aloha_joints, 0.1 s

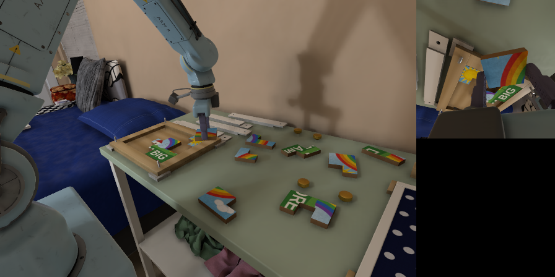R joints -20 35 -13 109 0 44 38, 537 87 89, 0 -1 -100, -75 -66 1, 58. Torso joints 471. Base. Camera 119 -381 341, 60 67 -42, 71 -70 -10
[-0.344, 0.608, -0.220, 1.898, -0.006, 0.765, 0.663, 0.81, 0.471, 0.000, 0.000, 0.000]

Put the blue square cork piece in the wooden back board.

[-0.521, 0.668, -0.323, 1.796, 0.080, 0.844, 1.025, 0.70, 0.471, 0.000, 0.000, 0.000]
